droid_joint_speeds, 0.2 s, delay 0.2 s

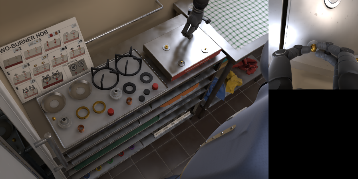R joints 96 72 -113 102 -72 -2 24, 648 -599 79, 1 0 -100, -8 100 0, 13, tips 0 -18 158, 15 17 160, -15 17 160. Torso joints 835. Base. Camera 143 457 1229, 34 -40 -85, -71 -70 4

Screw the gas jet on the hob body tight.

[0.14, -0.01, -0.20, 0.04, 0.09, -0.01, -1.77, 0.91, 0.000, -0.007, 0.005, 0.000, 0.000, 0.000, 0.000, 0.000, 0.000, 0.006, 0.000, 0.000, 0.00]
